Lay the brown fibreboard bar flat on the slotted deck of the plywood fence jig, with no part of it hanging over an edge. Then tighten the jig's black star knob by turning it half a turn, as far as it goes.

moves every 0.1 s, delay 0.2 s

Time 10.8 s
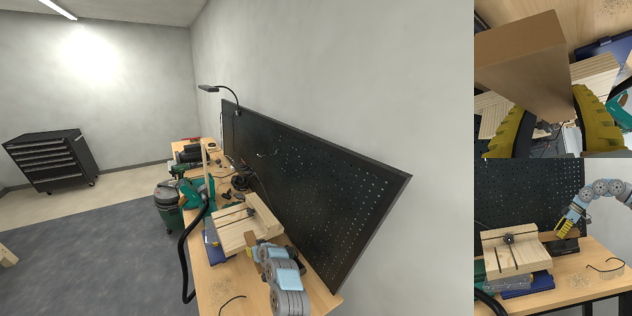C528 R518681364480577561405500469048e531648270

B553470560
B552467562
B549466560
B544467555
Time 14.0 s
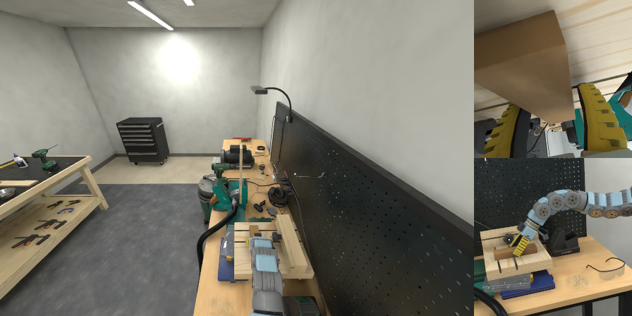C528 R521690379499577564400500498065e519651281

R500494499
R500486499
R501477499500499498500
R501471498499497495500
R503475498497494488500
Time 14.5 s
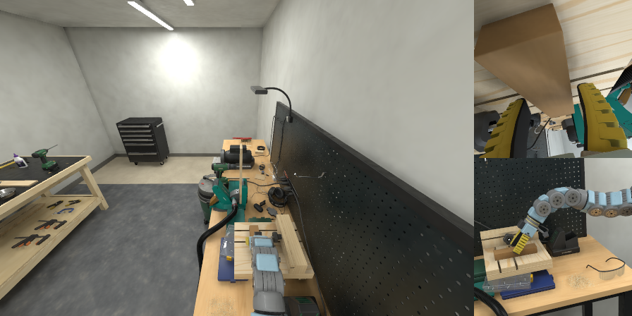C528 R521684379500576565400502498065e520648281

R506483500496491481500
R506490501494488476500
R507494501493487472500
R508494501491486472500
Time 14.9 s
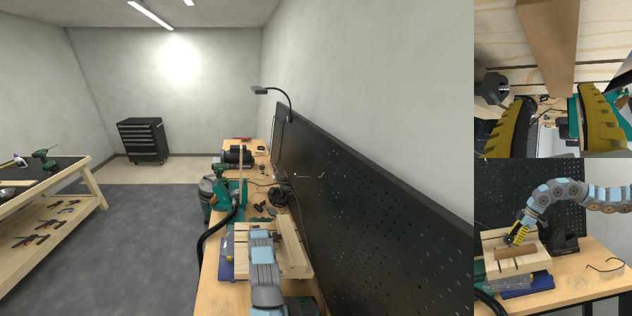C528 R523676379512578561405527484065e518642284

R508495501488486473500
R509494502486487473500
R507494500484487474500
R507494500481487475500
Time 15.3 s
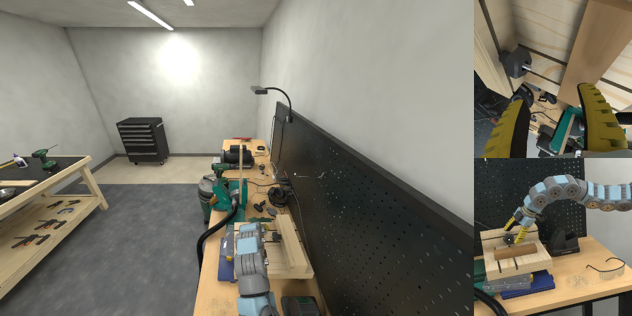C528 R527673379532578554429558459065e509637289

R507494501479486477500e467494525
R506492502478486479500e464490526
R509496500476487481500e461485527
R509501499474487483500e464488530
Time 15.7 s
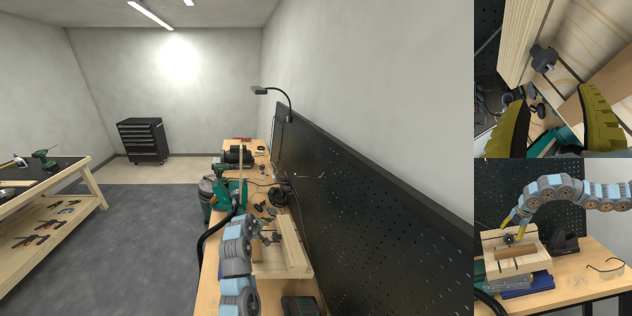C528 R531671380549578539463559429065e496633299

R512505499473487485500e472492531
R515510499473488488500e480490531
R515512500475488491500e486484530
R511508501481491494500e492483523
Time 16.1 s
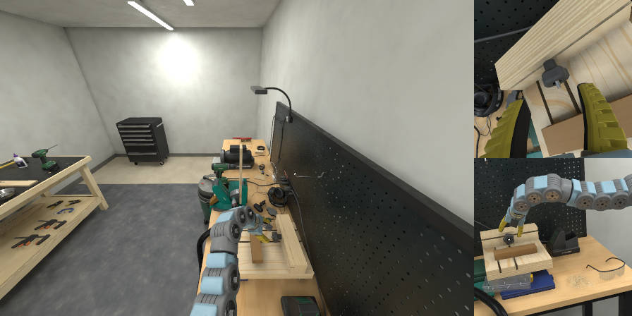C528 R537673380560578519490531405065e484628312

R507504501488494496500e495485516
R503503499494497498500
R500501499
hold
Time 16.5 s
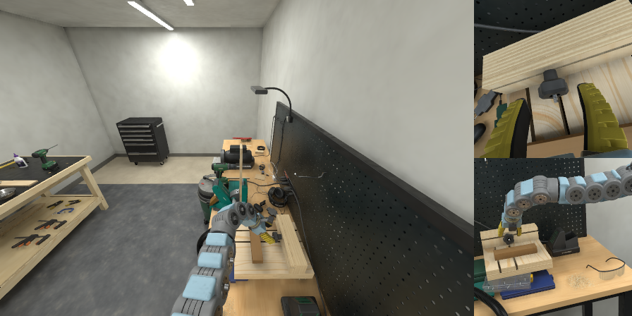C528 R540676380564576510502511401065e481622319

hold
R504504501500500500496
R508509502
R512514503
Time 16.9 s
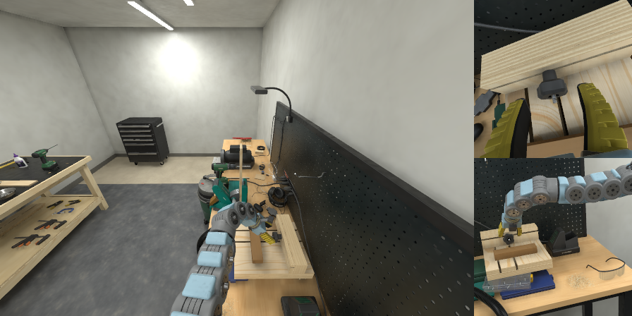C528 R541676380564576510502511401064e482621320

R514518502
R513514502
R508509502500500500467
hold
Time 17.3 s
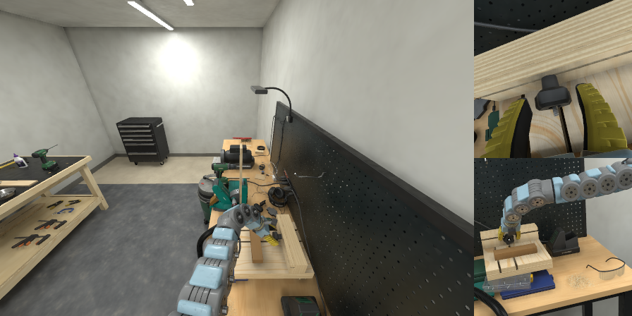C528 R546683382564576509501511401061e486620323

hold
hold
R500501501501500501500
R500502500506500501500
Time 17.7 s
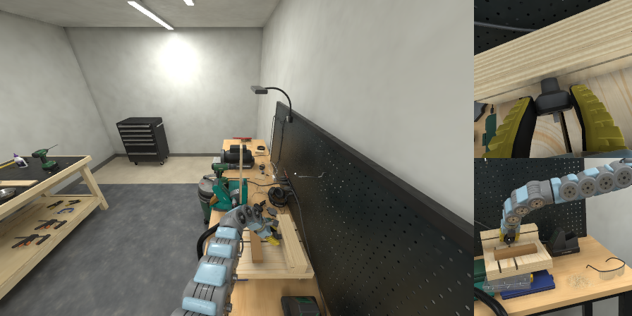C528 R547684382565576509501511401047e487620323

R500502500512500500500
R500502500515500500500e498525473
R500502500515500500500e498516475
R500502501515500500500e496509478
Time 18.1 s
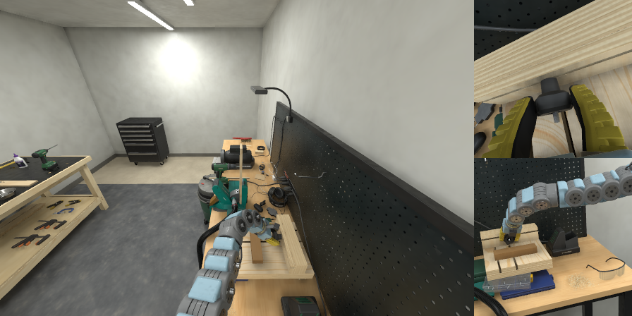C528 R547684382564574521501526404047e486628315

R501502501515500500500e496507479
R500501500514501500500
R500501500513501499500
R501501500513500500500
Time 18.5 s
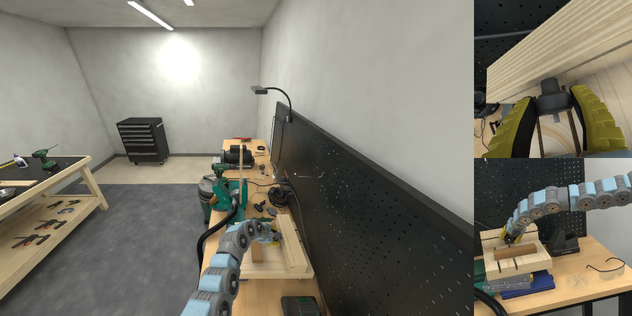C528 R547684382563568537501547412047e485632305

R500501501513500500500e503513481
R500501501512500500500
R501499501510500500500e510514485
R501500501508500500500e519518482
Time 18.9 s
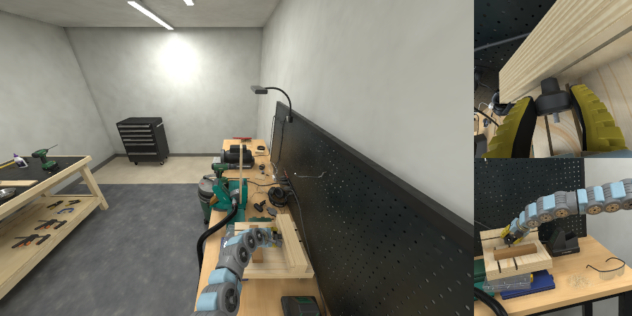C528 R547684382563559550501564423047e486636297

R501500501508500500500e521517485
R501500501506500500512
hold
hold
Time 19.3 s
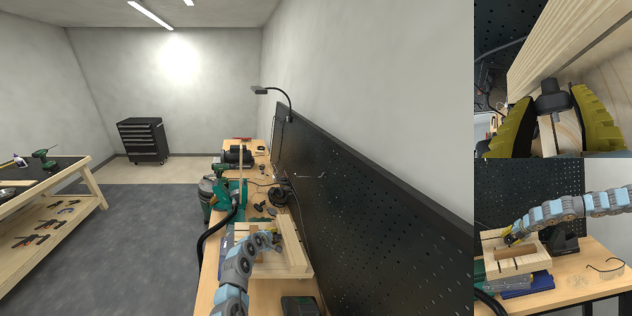C528 R547684381564553556501572430047e493643290

hold
R499500500497500500500e502500503
R500500500491500500500e499495510
R500500501488500500500
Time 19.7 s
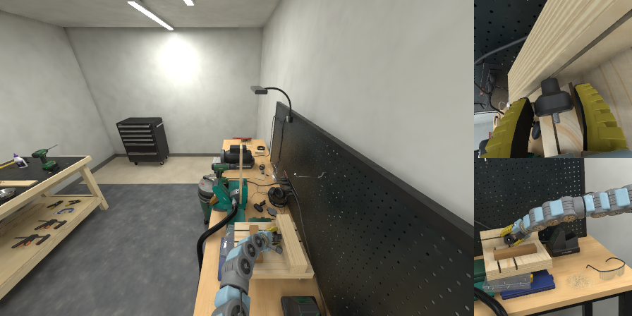C528 R547684381564554555501571429058e493643291

R500500501486500500500
R499501500485500500500e490487524
R500500500485500500500e494488524
R500501499484500501500e495485525
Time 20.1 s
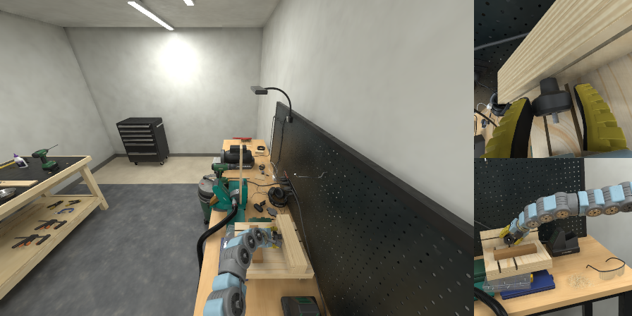C528 R547684382564564543502555416058e489638299

R500500500483500501500e495482529
R500500500482501500500e493477533
R500500500482501500500e495472535
R499498501483500500500
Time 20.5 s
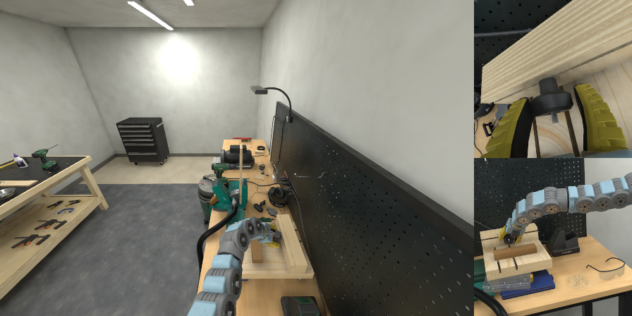C528 R547685381564572525501532405058e487631312

R500499500486500501471
R500498501491500501500
hold
hold
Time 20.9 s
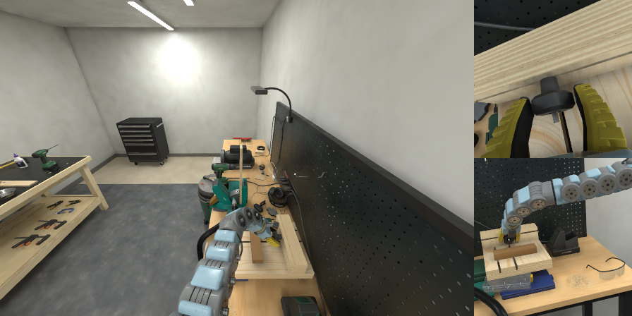C528 R547684382565576510502512401048e487620323

R500500500
R500501499503501501500
R500501499509501501500
R500501499513501500500
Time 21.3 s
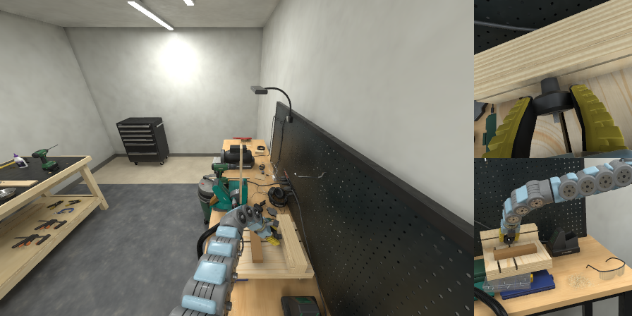C528 R547684382564576511502513401047e487620322

R500501499516501500500
R500501499518501500500
R500501499518501500500
R500501500515501500500
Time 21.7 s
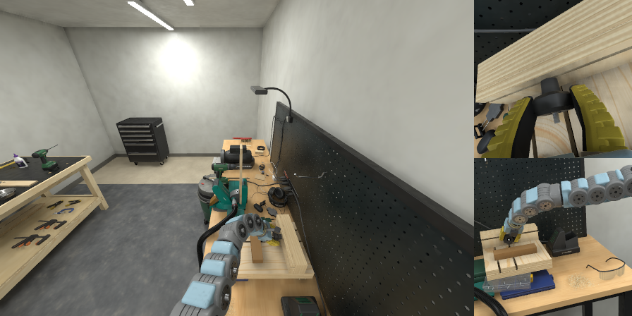C528 R547684382563572529502536407047e485628311

R500501500512501500500
R500500500511501500500
R500500500510501500500
R501500500510501500500e502511487
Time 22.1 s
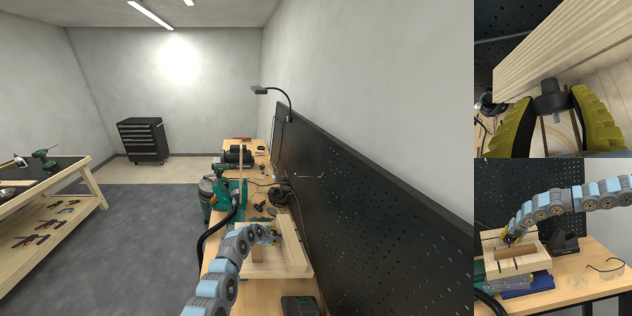C528 R547684382563564543502555416047e484632302

R501500500510501500500e507516483
R502498501509501500500e514518484
R501499501507501501500e522519484
R501499501506500501500e522515485
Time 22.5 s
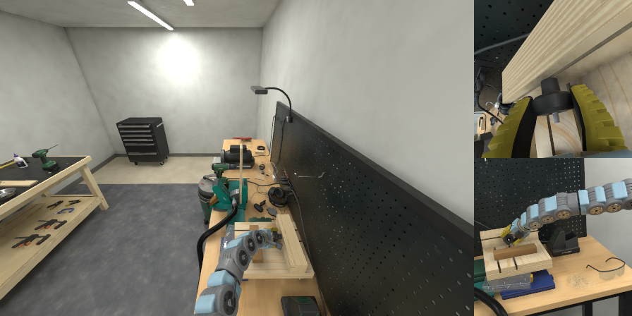C528 R547684382564557552502566425047e486638295

R501500501506500501512
Re508505494
hold
hold
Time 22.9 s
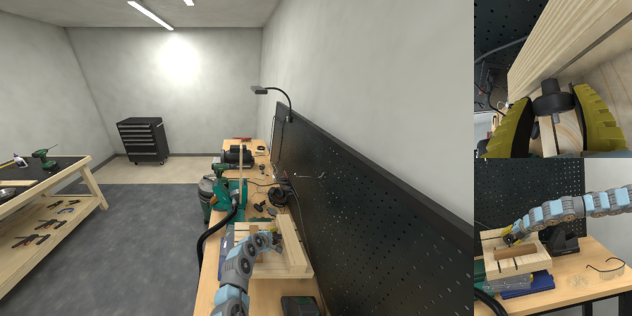C528 R547684382564553556501572430058e493643290

hold
hold
R500501500495500500500e499498506
R500500500489500500500
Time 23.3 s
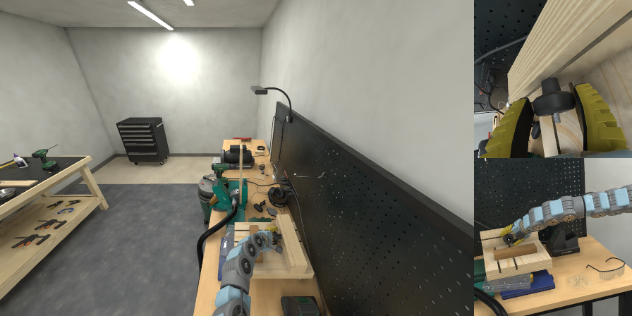C528 R547684382563554556501572430058e493643290

R500499501486500500500
R500500499485500500500
R500501499485500500500e493488523
R500500500485501500500e495488524
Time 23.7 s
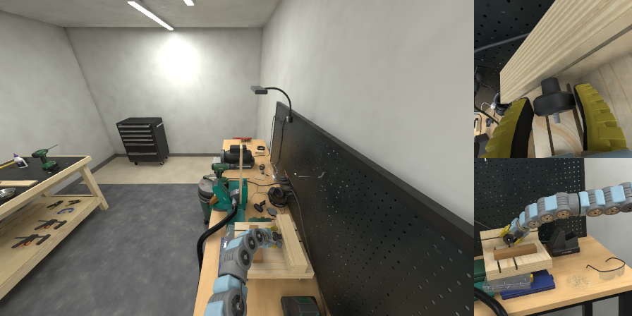C528 R547684382563563545501557418058e489638298

R500500500484501500500e493484528
R500500500482500500500e494481531
R500500499481500500500e495476533
R501498501483500500500
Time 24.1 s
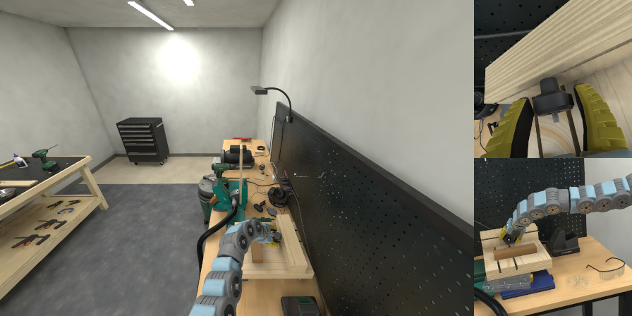C528 R547685381564572528501535406058e487633310

R499498501485500501500
R499499500488501501471
R500499499
hold
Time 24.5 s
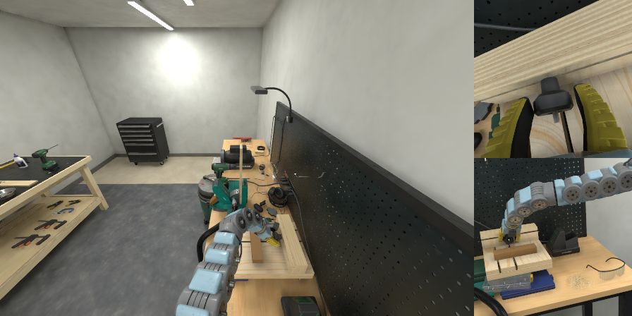C528 R547684382565576511501513401056e487621322

R500500500499500501500
R500501500500500500500
R500502499506500500500
R500502499511501501500
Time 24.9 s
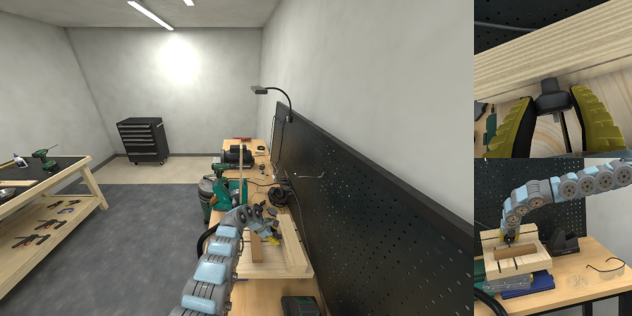C528 R547684382564576510502512401047e487620323

R500502499515501500500
R500502499517501500500e496521471
R500502499518500500500
R500502500517501500500
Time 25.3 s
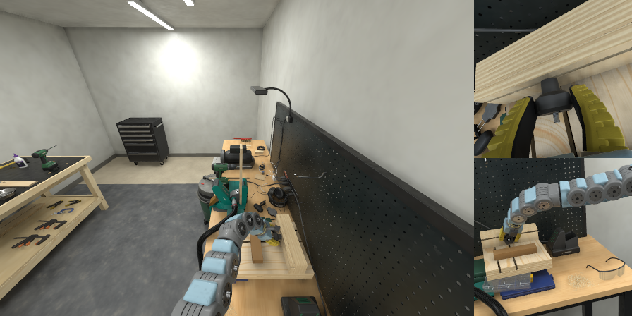C528 R547684382564572526502533406047e485628312

R500501500514501500500
R501501500511501500500
R501501501510501500500
R501501501510501500500
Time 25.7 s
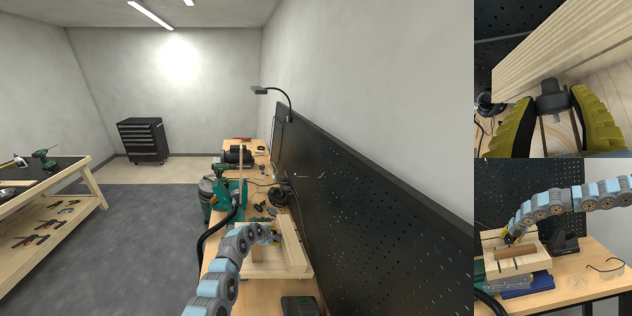C528 R547684382564565542502553415047e484633303

R501501501511501500500e501511486
R501499501510501500500e510517483
R502499502508500500500e519520483
R501500502507500501500e521517485
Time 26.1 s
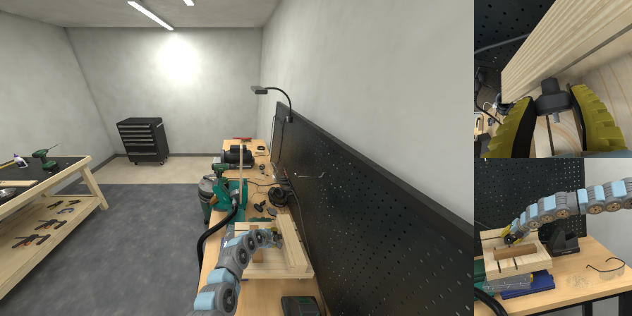C528 R547684382564558551501565424047e485637296

R501500502506500501500e519513486
R501500501505500501512
hold
hold
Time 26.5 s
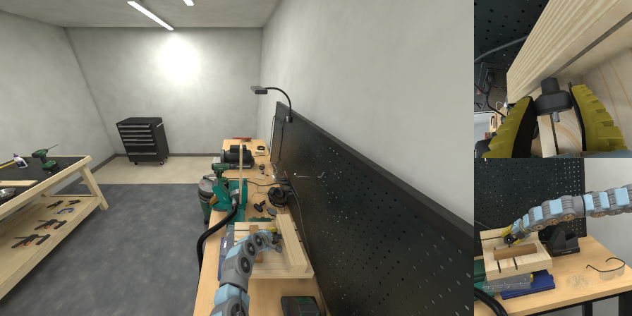C528 R547684382564553555501571430048e493643290

hold
R500501500497500500500e501500503
R500500500492500499500e496496511
R500500501488500500500
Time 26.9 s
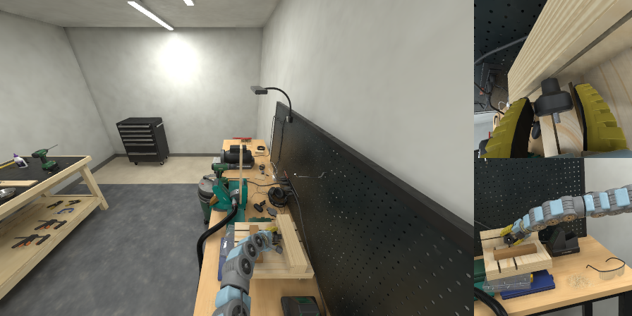C528 R548684382564554555501570429057e493643291

R499501500485500500500
R500500500485500500500e492487523
R499500500485500500500e495489524
R501500499484501500500
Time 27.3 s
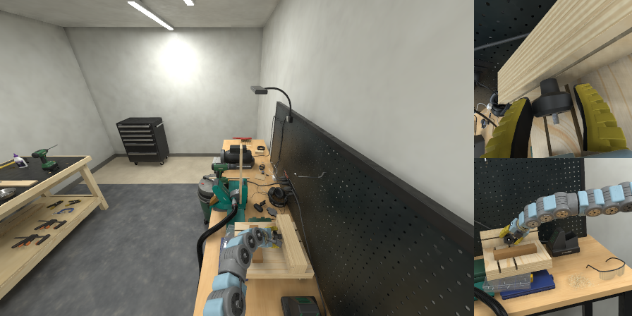C528 R547684382564564543502555416057e489638299

R500500501484500501500e494481530
R499500500482500501500e496479531
R501500499481501500500e497474534
R498498502484500500500
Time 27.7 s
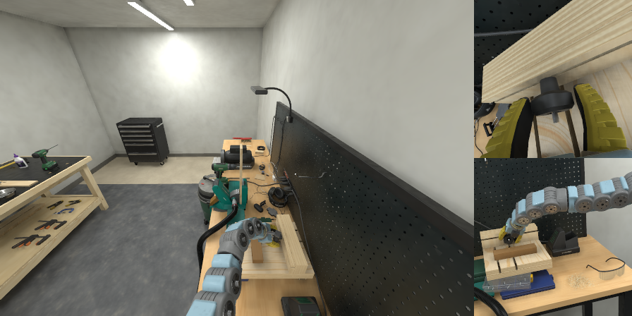C528 R548685381564573525502532405057e487631312

R499498501487500500471
R500499500491500501500
R501499500
R500499499499501501500
